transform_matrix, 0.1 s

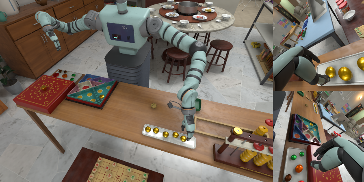R 298 -403 221, -1 0 -100, 63 77 -1, 12, tips 13 27 104, 18 52 105, 3 52 105. L 597 523 59, 0 0 -100, -87 -50 0, 27, tips 13 -12 105, 12 -66 105, 5 -37 62. Base. Camera 1030 419 727, -68 -23 -70, -32 95 -1
right matrix: -0.775 0.632 -0.009 0.298 0.632 0.775 -0.001 -0.403 0.006 -0.006 -1.000 0.221; gripper: 0.012; thumb: 0.013 0.027 0.104; index: 0.018 0.052 0.105; middle: 0.003 0.052 0.105
left matrix: 0.498 -0.867 -0.001 0.597 -0.867 -0.498 -0.002 0.523 0.001 0.002 -1.000 0.059; gripper: 0.027; thumb: 0.013 -0.012 0.105; index: 0.012 -0.066 0.105; middle: 0.005 -0.037 0.062
base: 0.000 0.000 0.000

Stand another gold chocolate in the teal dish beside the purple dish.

right index: 0.018 0.051 0.105; middle: 0.003 0.051 0.105
left matrix: 0.498 -0.867 -0.001 0.597 -0.867 -0.498 -0.002 0.523 0.001 0.002 -1.000 0.043
